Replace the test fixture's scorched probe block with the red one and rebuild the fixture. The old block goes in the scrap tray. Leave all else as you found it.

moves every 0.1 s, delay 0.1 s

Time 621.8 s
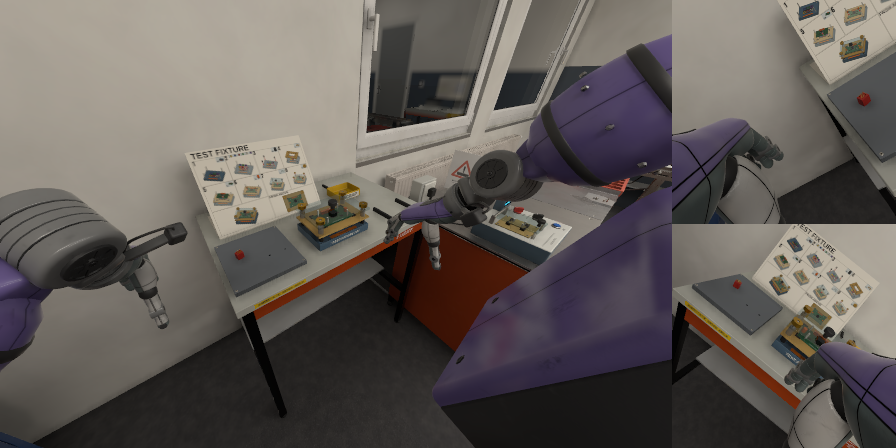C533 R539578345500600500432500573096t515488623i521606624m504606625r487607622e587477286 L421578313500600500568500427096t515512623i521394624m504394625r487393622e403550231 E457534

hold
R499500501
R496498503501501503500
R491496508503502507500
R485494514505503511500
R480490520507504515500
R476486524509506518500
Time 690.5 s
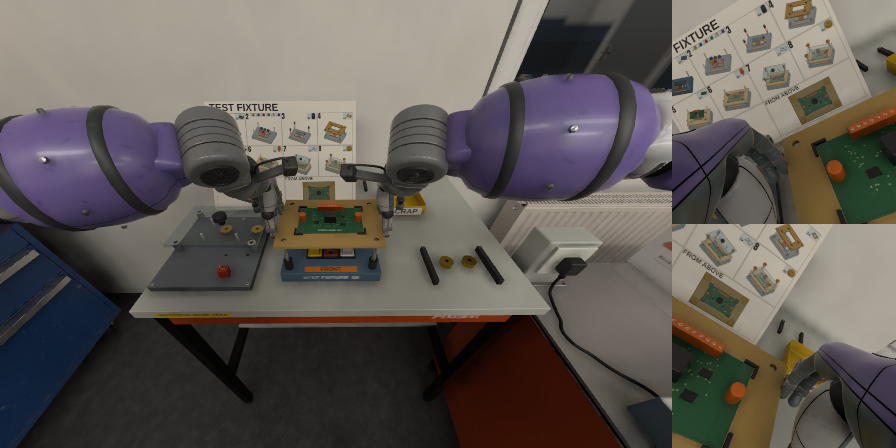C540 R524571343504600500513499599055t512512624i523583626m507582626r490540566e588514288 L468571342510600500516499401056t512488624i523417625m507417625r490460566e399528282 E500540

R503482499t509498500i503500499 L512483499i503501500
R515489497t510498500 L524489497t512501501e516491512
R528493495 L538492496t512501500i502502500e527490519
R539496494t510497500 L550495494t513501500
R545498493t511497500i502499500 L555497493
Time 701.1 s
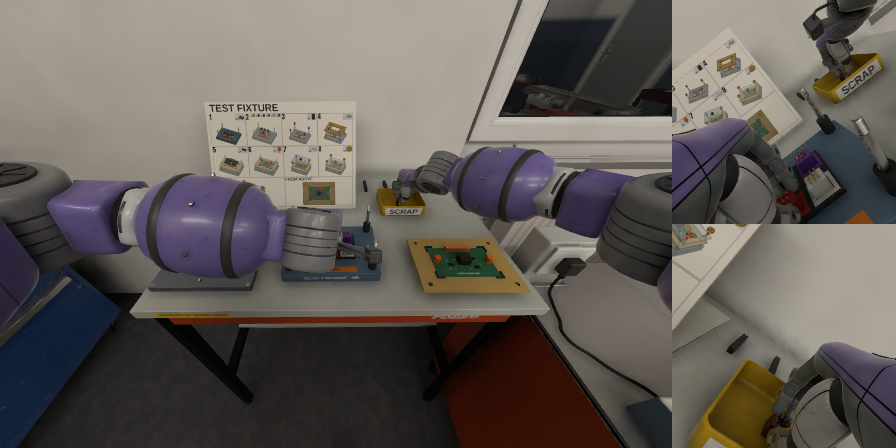C540 R547593393500597525499475597011t515534624i523561625m506561625r490542556e583535293 L496587337500597524494523403011t515467624i524440625m506441625r489457556e420533295 E500540

hold
R500500500500499500500t501513496i500494498m500494498r500501500 Lt501486496i499507498m499506498
R500500500500498500500t500504499i500498499m500498499 L499500500t500495499i500502499m500502499
R500500500500498500500t500499500i500501500m500501500r500499500 Lt500501500i500499500m500499500
Rt500499500i499501500m500501500r500499500 Lt500501500i500499500
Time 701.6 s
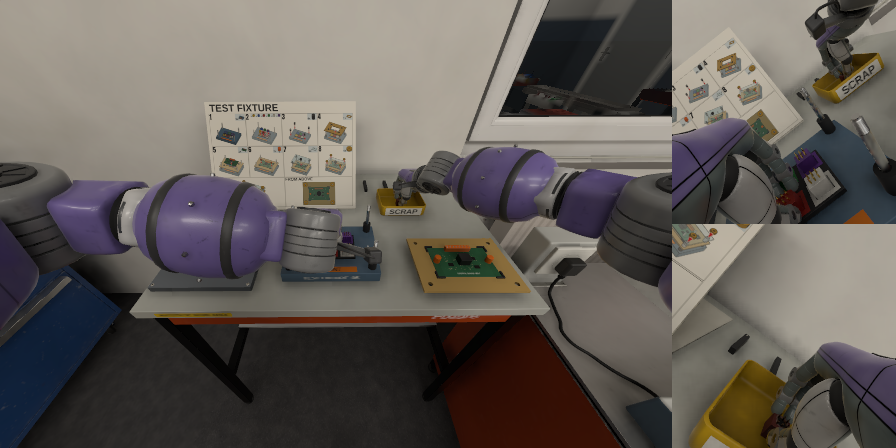C540 R547593393499597525497475597014t515533624i523562625m506561625r490543556e583535292 L496587337500597524494523403013t515468625i524439625m506440626r489457556e420533295 E500540

R500499500t500499500i500502500m500502500 L499500500503501500500t500502500i500498500m500498500
R500497500t500498500i500503500m500502500 L499498499505501500500t500502500i500498500m500498500
R500490500t500497500i500503500m500503500 L500495499504500500500t499504500i500496500m500496500
R502483498t500496500r500500501 L501490500t500502500i500498500r500501502
R509476490499501499500i500501500m500502500r500499505 L501477500498500500500t500506500i500494500m500493500r500501505e499484500
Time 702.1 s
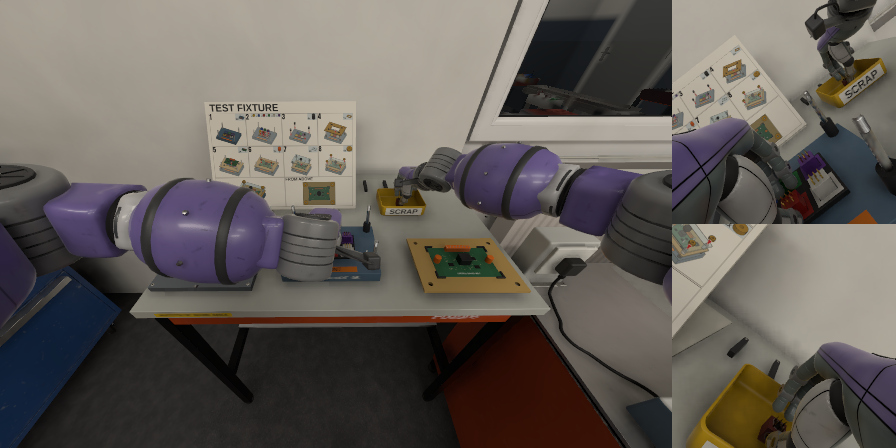C540 R547589392499597525497475597021t515529624i523565625m506565625r490542556e584533292 L496585337500596528493528404021t515472625i524435625m506436626r489457556e419533294 E500540

R518475480497502499500t500497500i501502500m500502500 L500468500495500500500t500510500i500489500m500488500e497476499
R527482469496502500500t500492500i501507500m500508500r500499506 L500476500496500500500r501501505
R534491461495503500500t500487500i501513500m500513500r500499505 L500490500r501501505
R537497458495503500500t500485500i500514500m500514500r500499504
R536499459495503500500m500510500r500500503e535494465 Lr500501503
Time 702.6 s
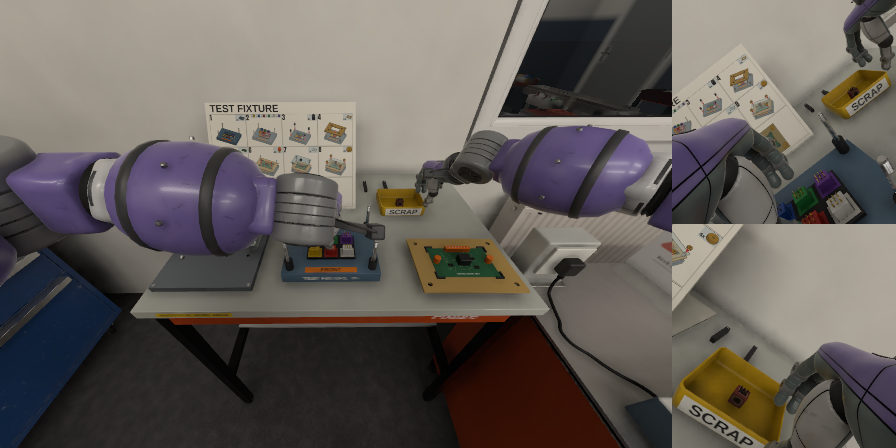C540 R560582378501598520500480598041t515519624i524575625m506575625r490540564e597528283 L496576337500597524493524403042t515482625i524425626m506424626r490459563e419527294 E500540

R536500459495503500500e531493465 Lr500501502
R536501459495503500500
R537501458495503500500
R536501459495503500500
R537501458494503499500
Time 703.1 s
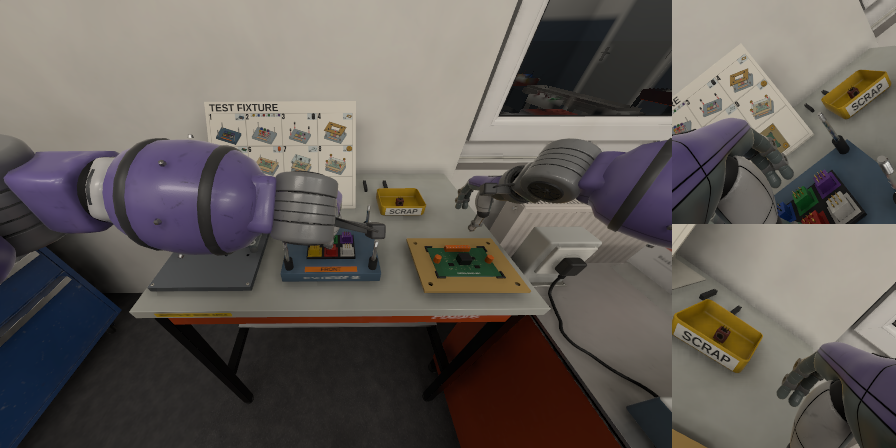C540 R581581353502599511507488599056t515511624i524582625m506582625r490540566e617526259 L496575337500597524493524403043t515482625i524425626m506424626r490460566e419527294 E500540

R536502459494503500500
R535505460495503500500
R532509465495503500500
R523513475495503499500
R512514487495502499500
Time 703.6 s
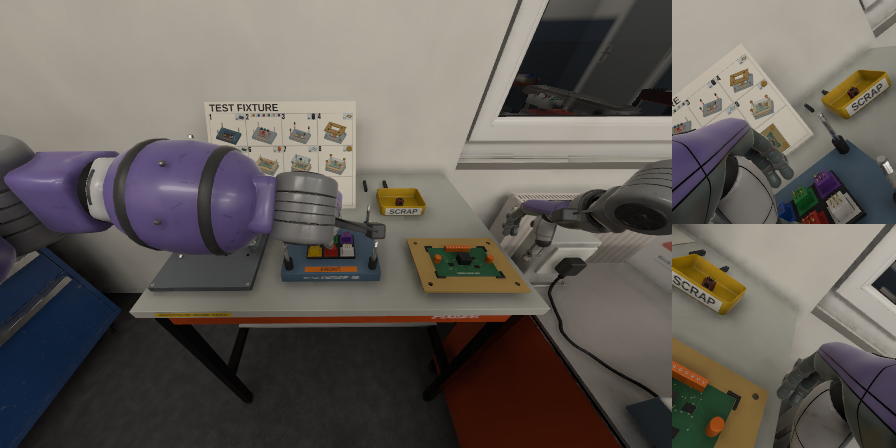C540 R597584335503600504512496599056t515511624i524582625m506582625r490540566e623529242 L496575337500597524493524403043t515482625i524425626m506424626r490460566e419527294 E500540

R504509495497501500500
hold
hold
hold
L501493501498498499500t500502500i500498500m500498500
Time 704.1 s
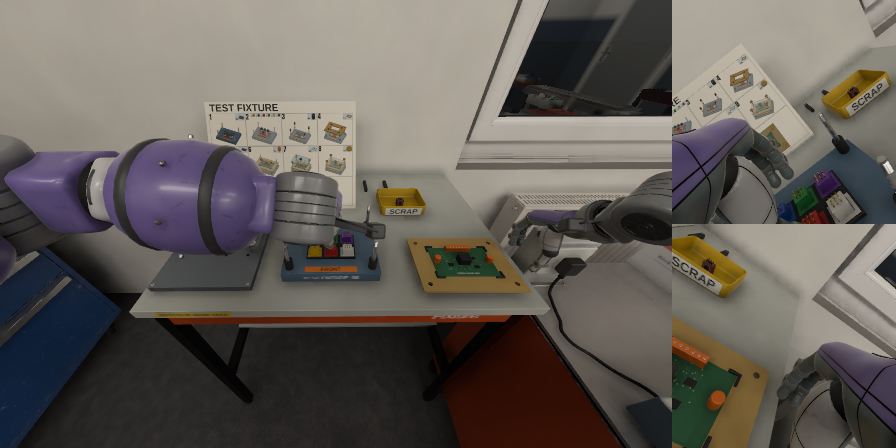C540 R599587333503600500513499599056t515511624i524582625m506582625r490540566e624529239 L496575337500597524493524403043t515482625i524425626m506424626r490460566e419527294 E500540

L505485501496497498500t500507500i500493500m500493500
L517478499495496498500
L530475497495496498500e531484510
L542481496495496498500e543487512
L548490496496496498500e548492511
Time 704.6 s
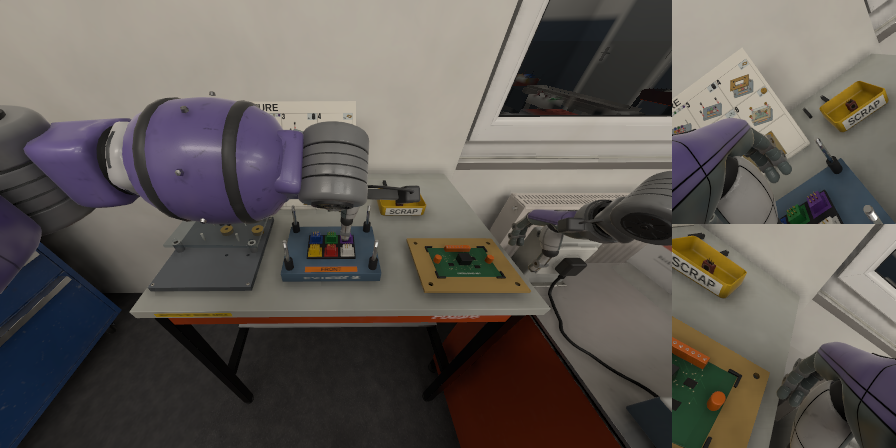C540 R599587333503600500513499599056t515511624i524582625m506582625r490540566e624529239 L508565336503599515501515401056t514489625i524418625m506417626r490460566e431521298 E500540

L551499495496496498500e552499509
L551507495495496497500e551505506
L546519496495497497500e545512503
L539530497496497497500e539519501
L527539498496496497500e527523499
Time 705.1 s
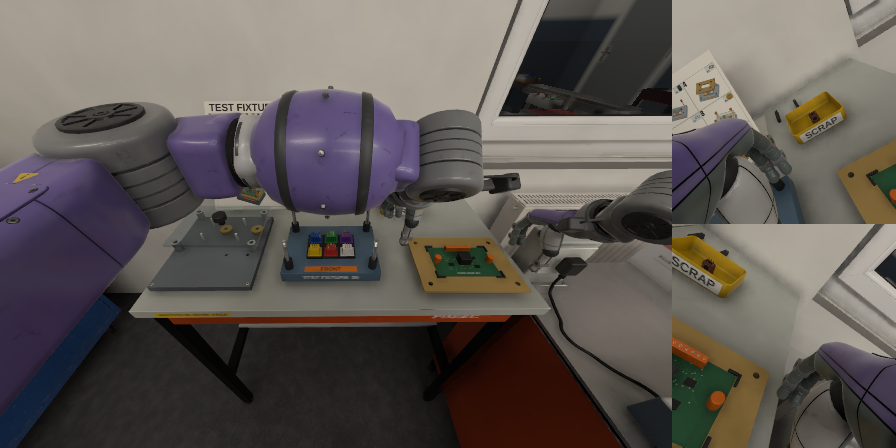C540 R599586333503600500513499599056t515511624i524582625m506582625r490540566e624529239 L533572333506600507508506401056t514489625i524418625m506417626r490460566e456524301 E500540

L516542499496496497500e516525499
L506533500496496497500e507520499
L502524500496497498500
L500510500498498498500
hold
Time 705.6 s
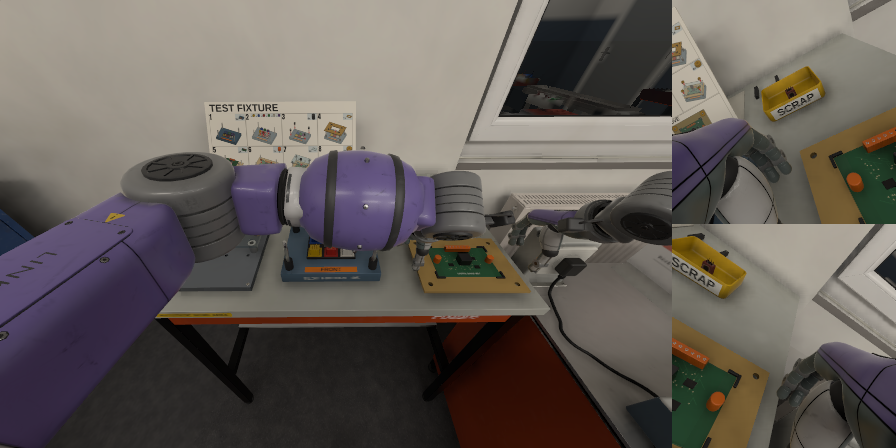C540 R599587333503600500513499599056t515511624i524582625m506582625r490540566e624529239 L538587333510600500514499401056t514489625i524418625m506417626r490460566e461534300 E500540

L499500500500500500500
hold
R500502500 L501502501
R500510501 L502510501e502511499
R500519502500501500500 L502518501e502521498
R500519501 L502518501
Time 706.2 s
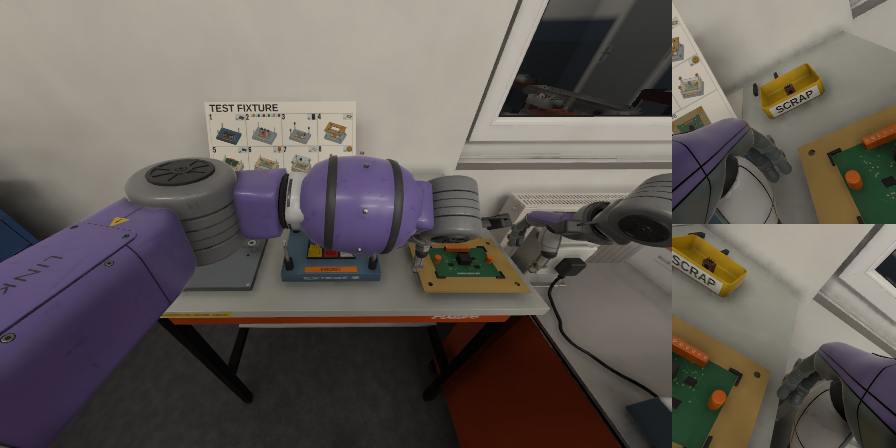C540 R599590333503600500513500599056t515511624i524582625m506582625r490540566e624530240 L538590333510600500515499401056t514489625i524418625m506417626r490460566e461539300 E500540

R499513500 L502513501
R496506500 L505506500
R493502500 L507502500
R492500500 L508500500
R493499500 L507499500
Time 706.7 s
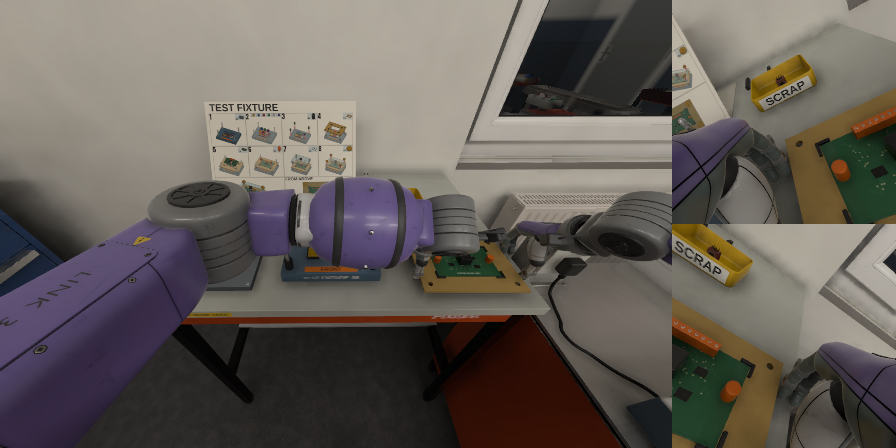C540 R597595333503600500514499599056t513511624i524582625m506582625r490540566e623530242 L540595333510600500515499401056t513489624i524418625m506417626r490460566e464541299 E500540

R494495500t503500500 L505495499t504500500
R495489500t505500500 L504489499
R496479500 L503479499t507500500
R496470501t507499501i502500501 L503469499t508501500e501481502
R493459501i503500501 L501459499e499472502
